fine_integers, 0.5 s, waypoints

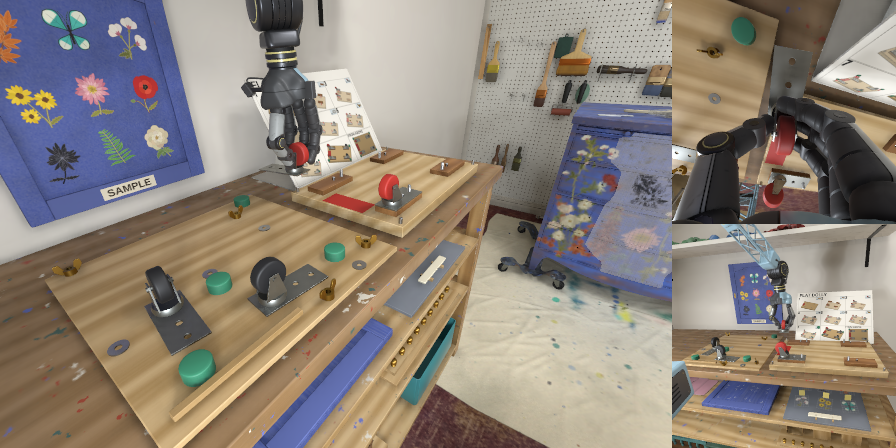R 762 -258 120, -1 -5 -100, 4 -100 5, 24, tips 0 -24 175, 30 -1 173, 0 23 179, -30 15 178. Base. Camera 357 304 321, 42 -77 -48, -89 -46 -4
76185,-25786,11963,30946,593,-117,2363,0,-2358,17479,3034,-102,17317,0,2335,17866,-3034,1502,17772,0,0,0

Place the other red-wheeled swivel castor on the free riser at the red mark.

74362,-27688,11982,28409,-12239,-469,878,0,-669,16838,3034,-110,17282,0,645,17211,-3034,492,17415,-1,0,0
